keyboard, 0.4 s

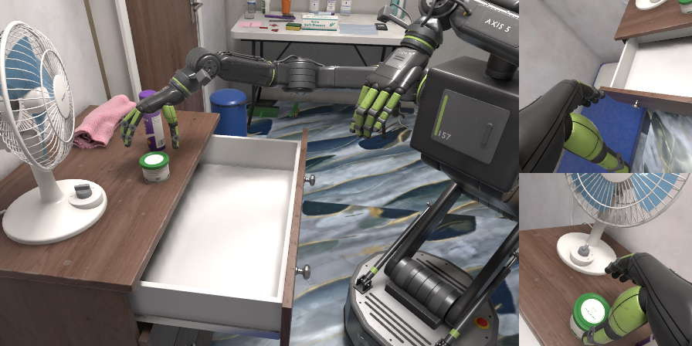R -255 468 799, -15 93 -33, -93 -25 -29, 94, tips 15 -8 124, 21 101 125, 4 101 125, -12 101 122, -28 101 104. L 229 352 688, 0 100 0, 80 0 60, 96, tips 15 12 123, 21 -106 124, 4 -106 125, -13 -107 122, -28 -104 102. Camera 1445, 0 57 82, 100 0 0

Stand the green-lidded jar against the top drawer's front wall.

R> a1 f46 s3 x10 thumb 0 8 2 index 0 -4 1 middle 0 -1 0 ring 0 -4 0 little 0 -4 1
